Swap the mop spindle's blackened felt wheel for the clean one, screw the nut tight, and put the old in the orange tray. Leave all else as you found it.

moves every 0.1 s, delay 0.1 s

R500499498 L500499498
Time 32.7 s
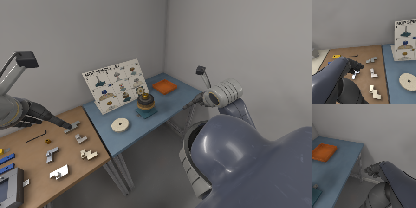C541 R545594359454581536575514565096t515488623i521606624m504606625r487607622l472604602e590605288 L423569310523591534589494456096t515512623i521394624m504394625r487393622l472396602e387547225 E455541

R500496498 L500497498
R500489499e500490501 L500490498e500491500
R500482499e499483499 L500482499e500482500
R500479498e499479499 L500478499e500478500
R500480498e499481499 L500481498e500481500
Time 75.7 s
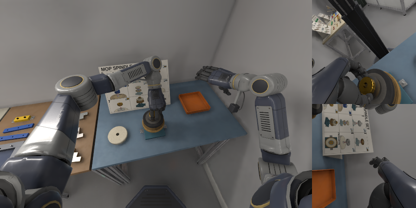C549 R569596363520579558418481554096t515464606i521630607m504630608r487631604l469625583e600613269 L497621338500600500482500598032t514478624i524431625m506431625r490460562l479461556e439565316 E500549

Lm500510497r500500497l500500498
Lr500499497l500500498
Li498514496m499511496
L497500499500497500500
L497500499500487500500r499499499l500499499e488501498
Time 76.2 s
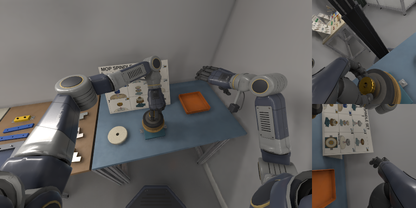C549 R569596363520579558418481554096t515464606i521630607m504630608r487631604l469625583e600613269 L497621338500600500482500598033t514478624i524430626m506431625r491460558l479461553e438565316 E500549

L498500499500475500500t505475494i498515496m500512496
L498500499500462500500e464504492
L497500499500453500500t505474493r500499499l500499499
L497501499500449500500e450502482
L497501499500448500500
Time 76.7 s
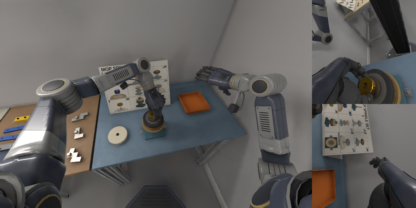C549 R569596363520579558418481554096t515464606i521630607m504630608r487631604l469625583e600613269 L497622338499600500428500569033t514479624i524431625m506431625r490459557l478459552e418567311 E500549

L497500499500448500500t505475493r500498499l500499499e457492478
L497500499501450499500
L497501498501454499500e476472484
L498500498500458499500e488456489
L498501498500463500500
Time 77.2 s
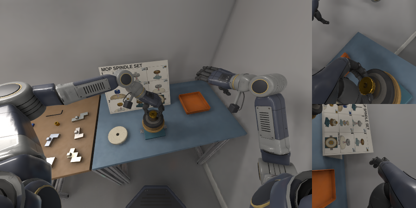C549 R569596363520579558418481554096t515464606i521630607m504630608r487631604l469625583e601613269 L497622338500600500401500485033t514478624i524430626m506431625r490457556l478458550e403554301 E500549

L498501497500469500500e509452496
L498501497500472500500e514463499
L498501497500473500500e510483501
L499501496500471500500e503508505
L499501496500468500500e502521509
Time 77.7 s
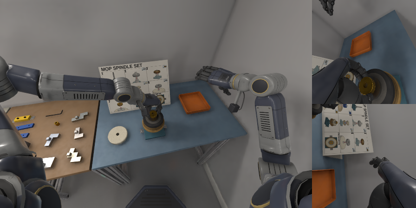C549 R569596363520579558418481554096t515464606i521630607m504630608r487631604l469625583e600612269 L496621338499600500425500434033t515478624i524430626m506431625r490457556l478458550e407540301 E500549

L499500497500465499500
L500500497500460500500t505476494
L500500497500453500500e536506521
L501500498500450500500
L501500498500449500500e550507520
